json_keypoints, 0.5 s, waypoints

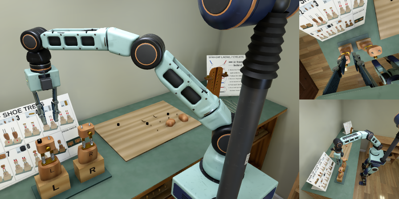R 496 413 333, 0 1 -100, -5 -100 -1, 27. Base. Camera -309 594 811, 69 -55 -47, -61 -79 3
{"arm": {"points": [496.5, 410.9, 453.3, 497.4, 436.2, 333.6, 495.2, 388.9, 333.0]}, "base": [0.0, 0.0, 0.000]}

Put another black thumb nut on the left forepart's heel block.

{"arm": {"points": [589.3, 242.2, 396.6, 580.9, 266.0, 276.9, 597.6, 221.7, 276.3]}}
